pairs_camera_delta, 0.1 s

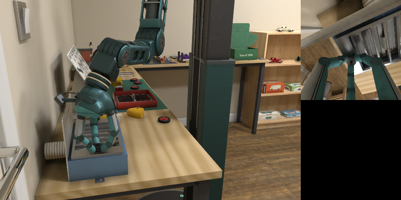R -137 118 674, 0 95 31, 65 -23 72, 17, tips 0 -16 151, 16 9 151, -14 8 151. Base. Camera 401, 0 -95 -30

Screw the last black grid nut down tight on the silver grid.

position x=+0 y=-2 z=+1 rotation rx=+0.1 ry=+16.7 rz=+5.3 grip=+13 thumb thumb_x=+0 thumb_y=+32 thumb_z=-22 index index_x=-40 index_y=-23 index_z=-38 middle middle_x=+39 middle_y=-22 middle_z=-37 | base forward=+0 left=+0 turn_left=+0.0
